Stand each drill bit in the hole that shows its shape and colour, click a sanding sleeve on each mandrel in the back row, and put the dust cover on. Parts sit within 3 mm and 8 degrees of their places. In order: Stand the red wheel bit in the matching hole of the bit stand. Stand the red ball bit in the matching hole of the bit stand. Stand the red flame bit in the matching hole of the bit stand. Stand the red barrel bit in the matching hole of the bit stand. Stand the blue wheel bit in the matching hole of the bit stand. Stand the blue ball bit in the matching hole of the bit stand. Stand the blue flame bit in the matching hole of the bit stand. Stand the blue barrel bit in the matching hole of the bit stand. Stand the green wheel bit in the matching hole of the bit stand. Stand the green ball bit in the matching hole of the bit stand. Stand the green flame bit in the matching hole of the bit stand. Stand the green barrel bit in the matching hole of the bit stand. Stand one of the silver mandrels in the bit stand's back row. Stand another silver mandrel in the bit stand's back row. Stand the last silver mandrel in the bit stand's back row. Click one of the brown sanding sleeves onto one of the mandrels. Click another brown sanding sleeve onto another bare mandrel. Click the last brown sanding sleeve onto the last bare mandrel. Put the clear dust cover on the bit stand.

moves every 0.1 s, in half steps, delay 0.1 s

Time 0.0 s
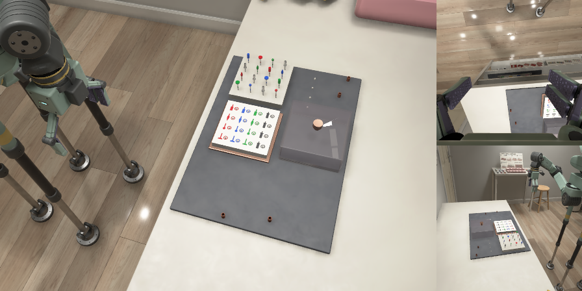C557 R427659365500600500540500592120e346635351

hold
B505502500
B516508500
B531515500
B543521500
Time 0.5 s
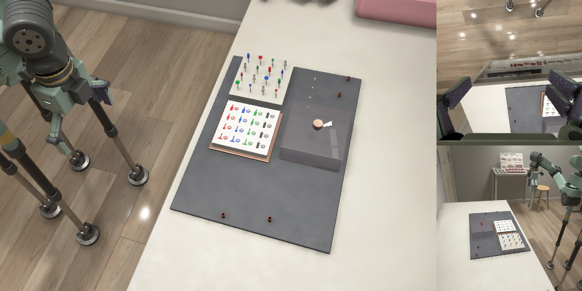C557 R429659365500600500540500592120e348635351

B549524500
B547523500
B539519500
B524512500
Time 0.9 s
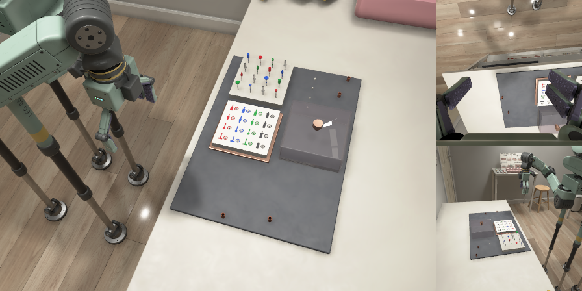C557 R453659366500600500540500592120e369635352

hold
hold
hold
hold
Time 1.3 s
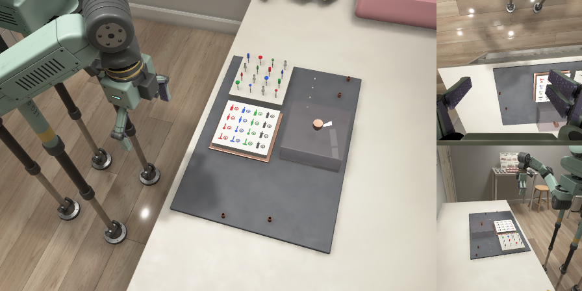C557 R457659367500600500540500592120e376635352

hold
hold
R511504516500500500460e502478508
R527510536500498500460e508456514
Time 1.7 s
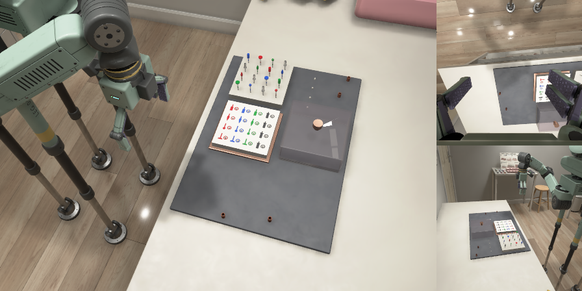C557 R457659367500600500540500592119e376635352

R544516558500498500460e529452508
R557520573500498500460e556466492
R563524581500498500460e578480481
R566526589502496499460e591484482
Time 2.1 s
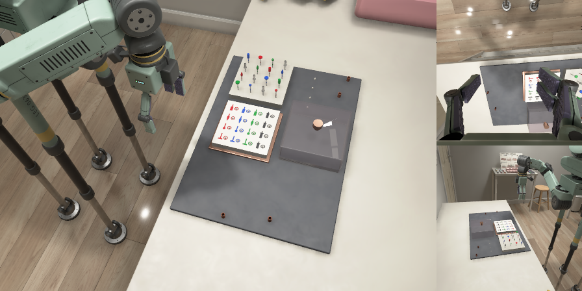C557 R467663379499600499539501592091e382627353

R569526592501496498460e602486485
R570526590501496498460e614498483
R570526590501496498460e624504489
R571526592502496499460e632512495
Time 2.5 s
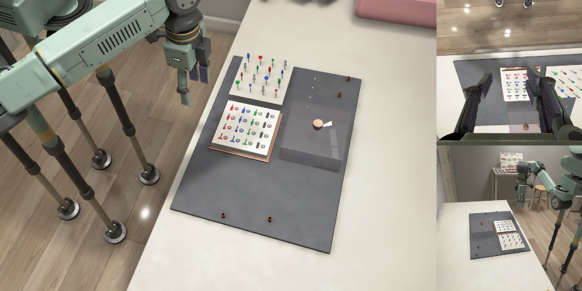C557 R481668398500600500536500593055e403624350

R569524592500498500467e630512504
R568526591501498498500e631520514
R570526590501496498500e630522524
R571526592e621512537
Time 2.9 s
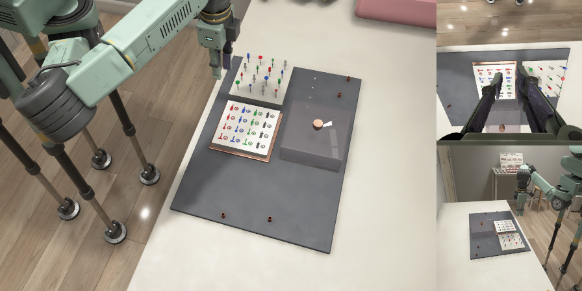C557 R495673417500600500534500594019e431626351

R571526592e614506548
R571524592501496498500e615522552
R567524587e607530554
R563524580e588518558
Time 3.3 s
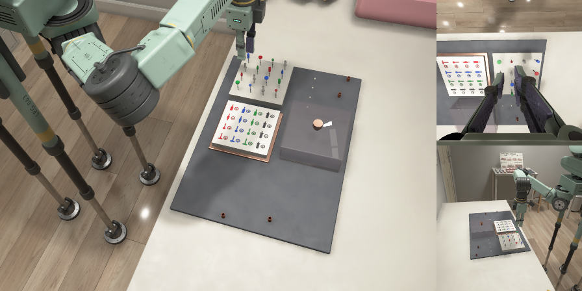C557 R509678436499600500532500595017e456629361

R553520568499498498500
R540514553
R527510534501498498500
R518506520
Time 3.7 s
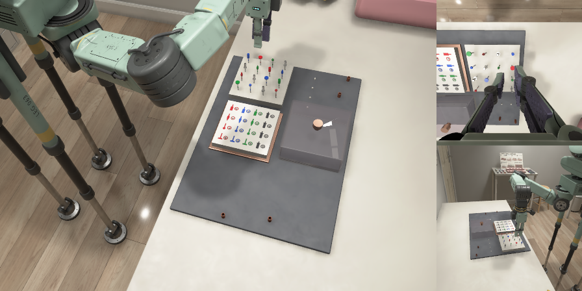C557 R518682448499600499531501595017e471631372

hold
R503500503
hold
R500500500
R499504498
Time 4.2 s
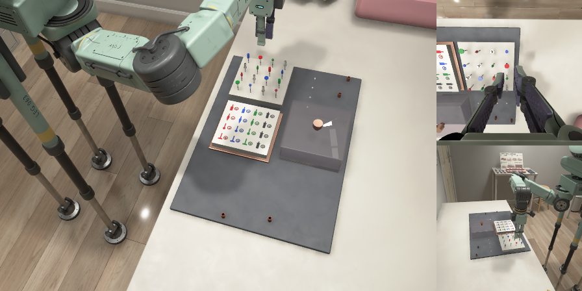C557 R520683450500600500530500595017e473631374

R501520496
R502538493500500500504
R502548491
R502550491
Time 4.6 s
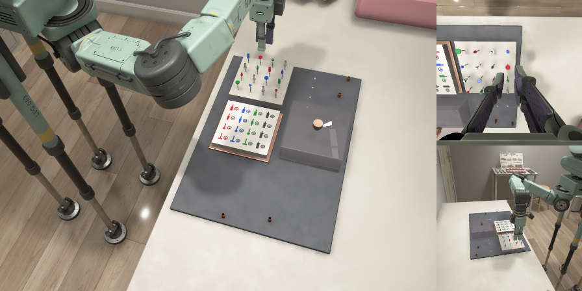C557 R520687450500600500530500595018e473633373

R501546496
R499540498
R500528500
R500518500
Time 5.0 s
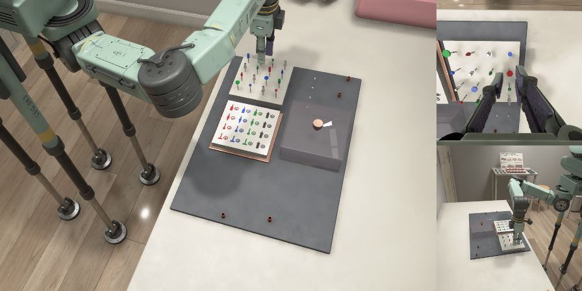C557 R520697449500600500530500595021e474638371

R500510500
hold
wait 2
R500498500500502500478
hold
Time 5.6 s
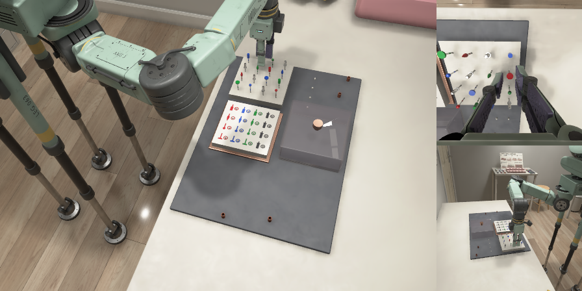C557 R520699449500600500530500595021e474639371

R500500500500500500500
hold
hold
hold
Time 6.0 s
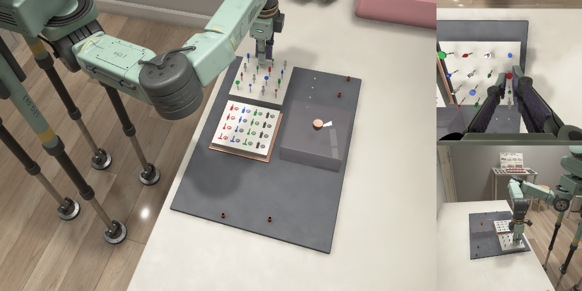C557 R520699449500600500531500595010e474639371

hold
hold
R500488500
R500464500
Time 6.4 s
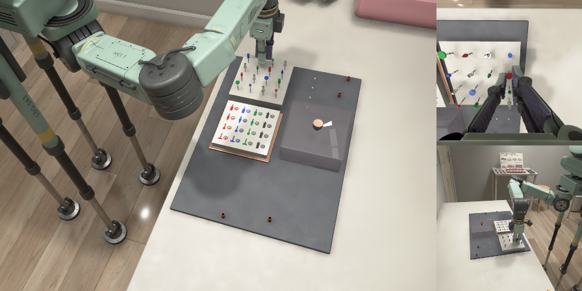C557 R520699449500600500531500595009e474639371

R497440488
R488426466
R476434438501500502500
R465460415
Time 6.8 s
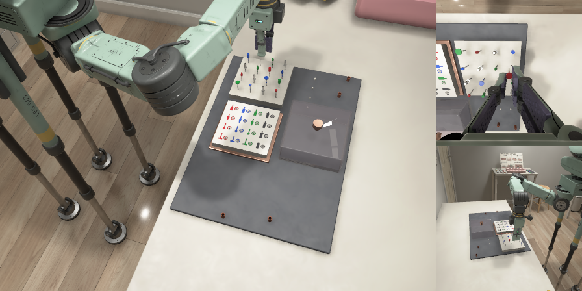C557 R519688446501600500531500595009e471634370

R461486401
R459498395
R456500394499500504500
R456500394e410516449
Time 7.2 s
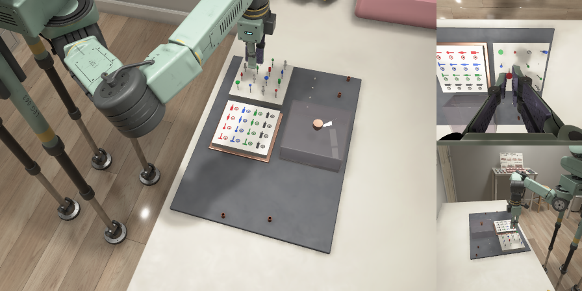C557 R512683427500600501531499595009e455635357

R459504395e410518456
R460508397e410520462
R461516401501500502500e406508471
R463526409e409496481
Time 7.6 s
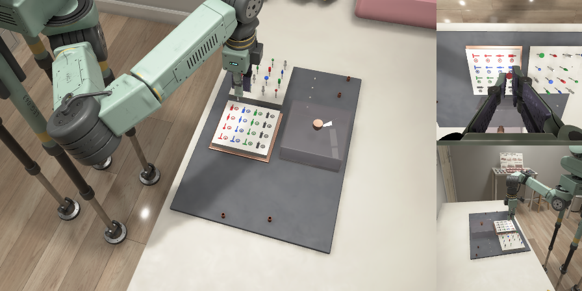C557 R503683405499600501531499595009e436640347

R470532425499500502500e432504487
R479538450e457518490
R489536470
R496524487
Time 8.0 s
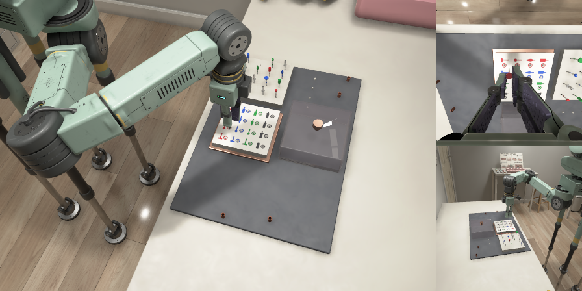C557 R497690389498600501531499595009e421641344

R499512496
hold
R500502500
hold
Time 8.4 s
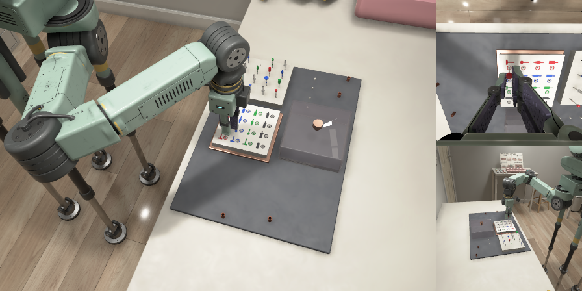C557 R496693388497600501531500595009e420643343

hold
R500508500
R500516500
R500522500
R500524500
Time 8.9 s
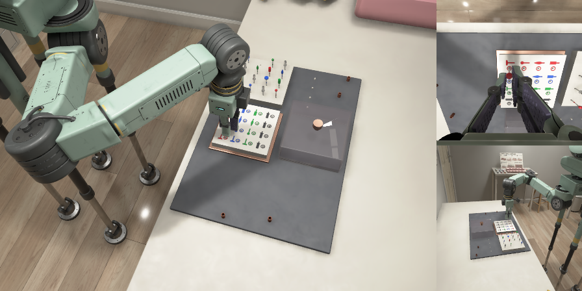C557 R496695388497600501531500595009e420644343

R501516502
hold
hold
R500500500
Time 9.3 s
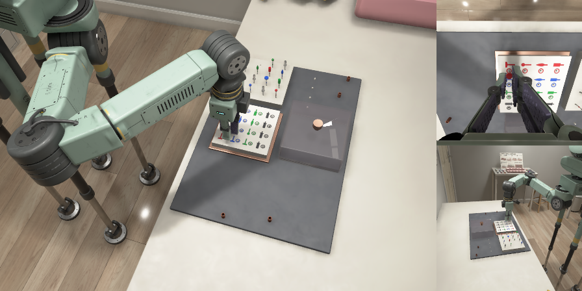C557 R496698388497600501531500595009e420646343

R500500500502500499514
R500500500502500499512
hold
hold
hold
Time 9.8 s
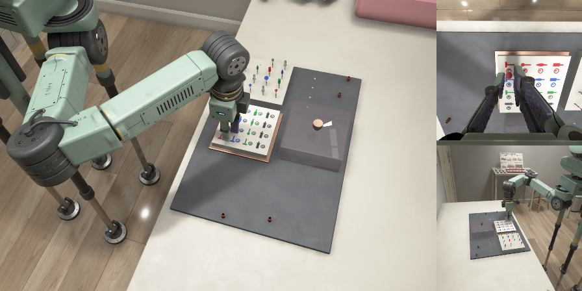C557 R496698388498600502531499595015e420646343

hold
R500496500500500500497
R500480500
R503464503
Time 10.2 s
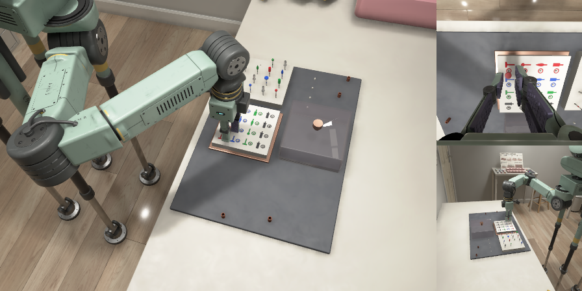C557 R496698388498600502531499595018e420646343

R523462522
R546468543
R564478561498500499500
R567490566
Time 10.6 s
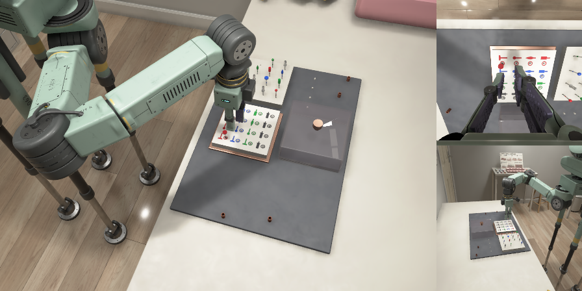C557 R501691392498600502531499595018e426642344

R570496569
R572500569499500498500
R572500569
R567502566
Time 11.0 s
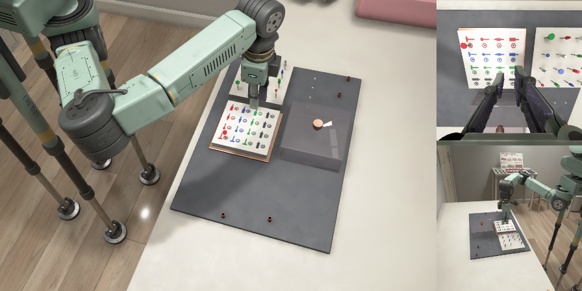C557 R515689406498600500530500595018e445638351

R561512557501500496500
R546526545
R526540524
R509544510
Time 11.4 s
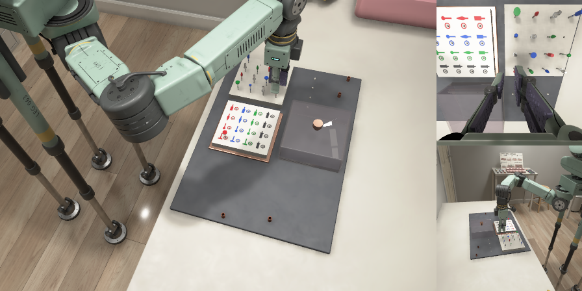C557 R528692418499600500531500595018e460638359

R502534499
R499520498
hold
hold
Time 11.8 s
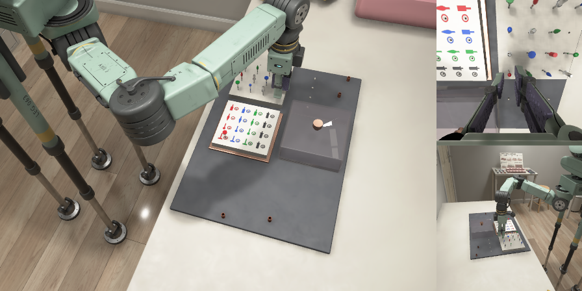C557 R529698419500600500531500595018e461642359

hold
R500500500
R500500500500500500482
hold
hold
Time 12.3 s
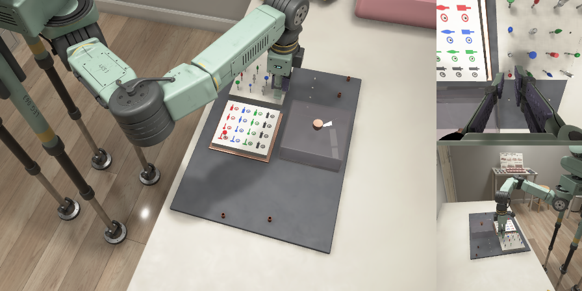C557 R529699419500600500531500595016e461642359

hold
hold
hold
hold
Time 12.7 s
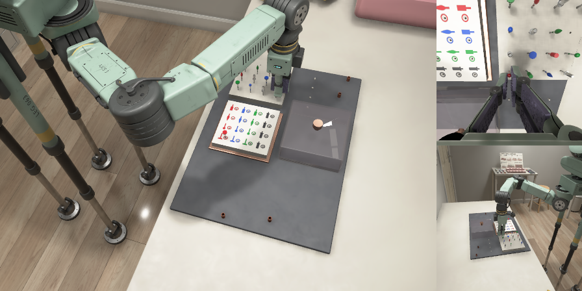C557 R529699419500600500531500595005e461642359

hold
R500496500
R500476500
R494456495
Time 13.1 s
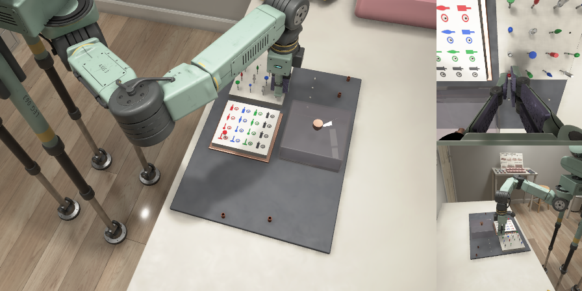C557 R529699419500600500531500595004e461642359

R467458474
R437474450501500502500
R418490434501500504500e411494453
R413496430502500506500
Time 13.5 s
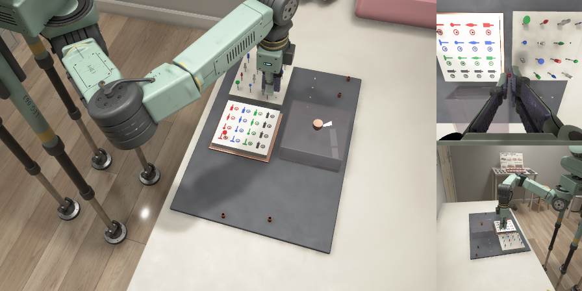C557 R520691412500600500531500595004e454639355

R416500435502500506500
R424502439
R437506450501500504500
R453508462
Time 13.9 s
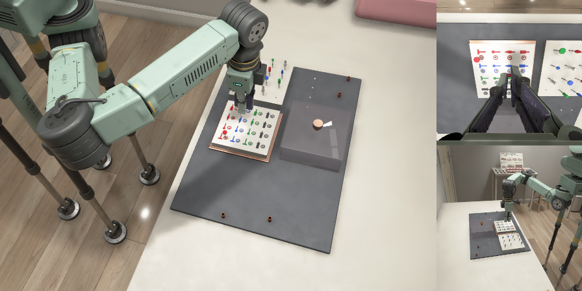C557 R504691399498600502531499595004e434640347

R475512478499500504500
R489512491
R498508499
hold
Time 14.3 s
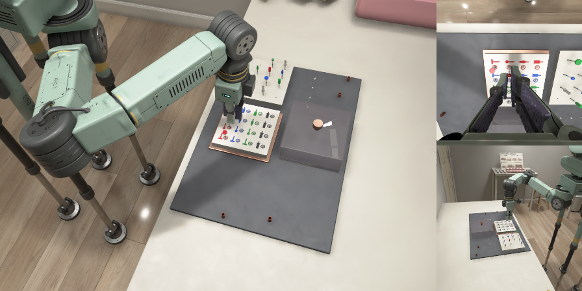C557 R499693395496600501531500595004e427642344

hold
R500500500
hold
R500508500
R500516500
R500522500
R500522500
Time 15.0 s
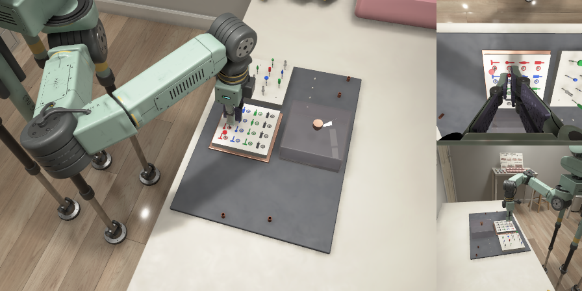C557 R499694395496600501531500595004e427643344

R500516500
hold
hold
hold
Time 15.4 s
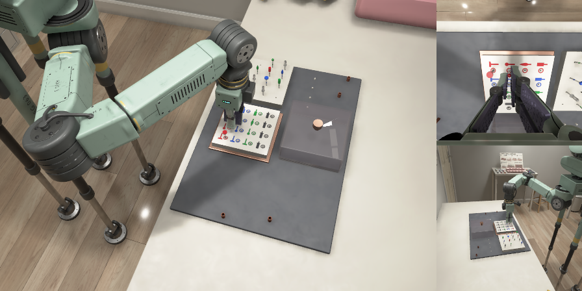C557 R499698395496600501531500595004e427644344

R500500500500500500514
R500500500500500500512
hold
hold
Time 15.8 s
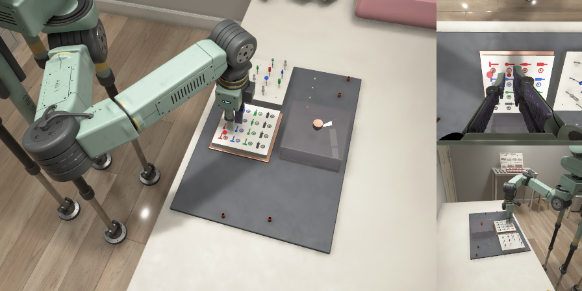C557 R499698395496600501531500595017e427644344

R500490500
R500472500
R502456514
R507450540499500498500
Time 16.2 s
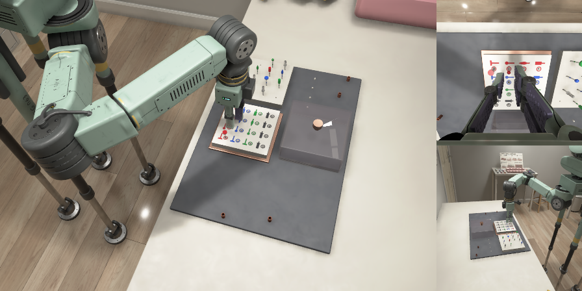C557 R499695395496600502531500595018e427643344

R515456566
R518470584499500498500
R521484594499500498500e568466532
R522494596499500498500
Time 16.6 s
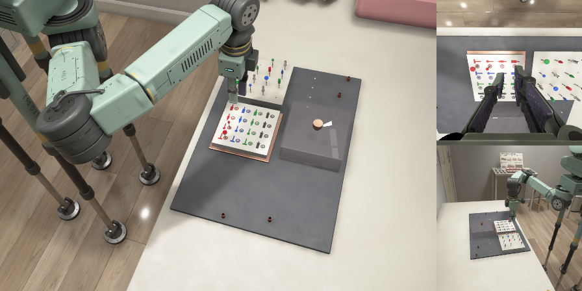C557 R502686409497600501531500595018e435637348

R521500594499500496500
R520504598
R518518582
R513538559501500498500
